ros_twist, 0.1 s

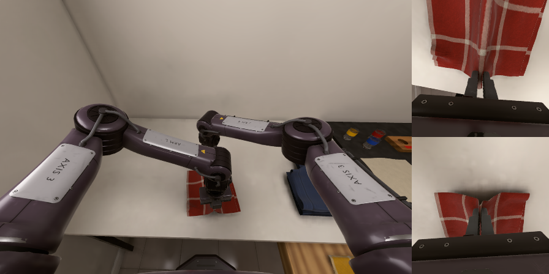R 536 -13 870, 0 0 -100, 12 -99 0, 3. L 359 -33 871, 0 0 -100, 12 -99 0, 9. Base. Head 0 46. Camera 138 0 1496, 69 0 -72, 0 -100 0

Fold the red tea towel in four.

right_twist: {linear: {x: -0.002, y: 0.000, z: 0.016}, angular: {x: 0.00, y: 0.00, z: 0.00}}
right_gripper: {position: 0.005}
left_twist: {linear: {x: 0.001, y: -0.001, z: 0.018}, angular: {x: 0.00, y: 0.00, z: 0.00}}
left_gripper: {position: 0.007}
cmd_vel: {linear: {x: 0.000, y: 0.000}, angular: {z: 0.00}}
head: {pan: 0.00, tilt: 0.00}
